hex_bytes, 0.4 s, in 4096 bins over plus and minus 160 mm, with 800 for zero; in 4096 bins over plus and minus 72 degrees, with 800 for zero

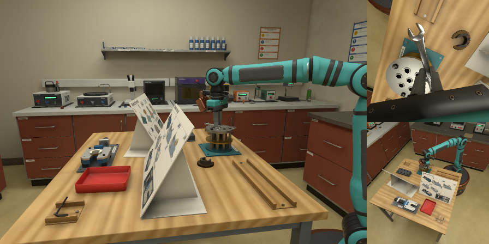R 165 255 1029, 5 100 0, -69 4 -72, 12. Base. Camera 1262, 0 23 97, 100 0 0

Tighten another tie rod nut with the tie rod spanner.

7D46EB807808800535FFD800800800
